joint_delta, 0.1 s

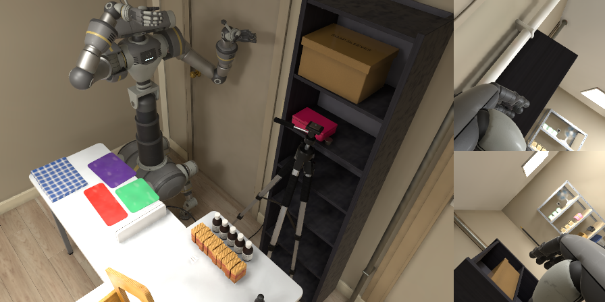R joints 109 45 -36 126 -117 85 -40, 367 -82 1687, 45 89 0, 89 -45 10, 81, tips 13 -10 103, 18 89 104, 3 90 105, -11 90 102, -24 88 86. L joints 32 35 25 132 52 -63 78, 474 307 1499, 67 -74 4, -68 -63 -37, 81, tips 13 10 103, 18 -89 104, 3 -89 105, -11 -90 102, -24 -88 86. Torso joints 378. Camera 1652 -919 2293, -53 53 -66, 67 74 4

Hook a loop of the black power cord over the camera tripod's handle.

hold
